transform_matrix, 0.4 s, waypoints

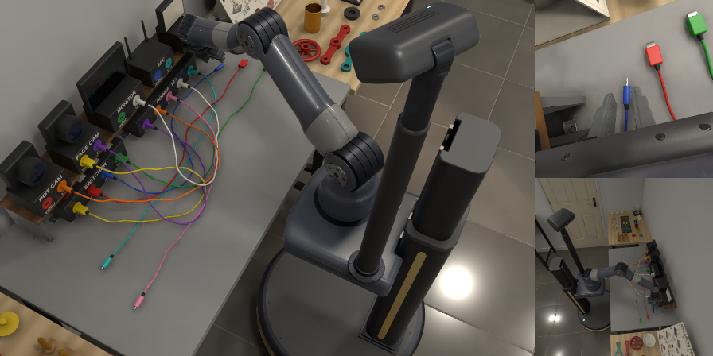R 632 -308 59, 0 -49 -87, -100 0 0, 23. Base. Camera -123 783 1320, 26 -50 -83, -88 -47 0
matrix: -0.001 -1.000 -0.003 0.632 -0.873 0.002 -0.488 -0.308 0.488 0.002 -0.873 0.059; gripper: 0.023
base: 0.000 0.000 0.000

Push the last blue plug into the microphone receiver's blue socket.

matrix: 0.002 -1.000 0.002 0.633 -0.871 -0.003 -0.491 -0.310 0.491 -0.001 -0.871 0.056
base: 0.000 0.000 -0.001
